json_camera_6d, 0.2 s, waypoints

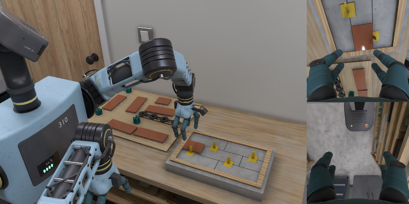R -117 267 776, 7 85 52, 47 -48 74, 112, tips 19 -66 131, 19 66 131, -19 66 131, -19 -66 131. L 133 113 1202, 8 85 52, -60 46 -66, 70, tips 19 43 131, 19 -43 131, -19 -43 131, -19 43 131. Base. Camera 832, -7 -85 -52
{"right": {"position": [-0.117, 0.267, 0.776], "rotation": [-0.878, -0.196, 0.437, 0.474, -0.484, 0.735], "gripper": 0.112, "thumb": [0.019, -0.066, 0.131], "index": [0.019, 0.066, 0.131], "middle": [-0.019, 0.066, 0.131], "ring": [-0.019, -0.066, 0.131]}, "left": {"position": [0.133, 0.113, 1.202], "rotation": [0.800, 0.255, -0.544, -0.595, 0.456, -0.661], "gripper": 0.070, "thumb": [0.019, 0.043, 0.131], "index": [0.019, -0.043, 0.131], "middle": [-0.019, -0.043, 0.131], "ring": [-0.019, 0.043, 0.131]}, "base": [0.000, 0.000, 0.000]}

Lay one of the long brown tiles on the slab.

{"right": {"position": [-0.117, 0.266, 0.776], "rotation": [-0.878, -0.196, 0.438, 0.474, -0.483, 0.736], "gripper": 0.112, "thumb": [0.019, -0.066, 0.131], "index": [0.019, 0.066, 0.131], "middle": [-0.019, 0.066, 0.131], "ring": [-0.019, -0.066, 0.131]}, "left": {"position": [0.074, 0.068, 1.285], "rotation": [0.552, 0.398, -0.733, -0.831, 0.343, -0.439], "gripper": 0.070, "thumb": [0.019, 0.043, 0.131], "index": [0.019, -0.043, 0.131], "middle": [-0.019, -0.042, 0.131], "ring": [-0.019, 0.042, 0.131]}, "base": [0.000, 0.000, 0.000]}
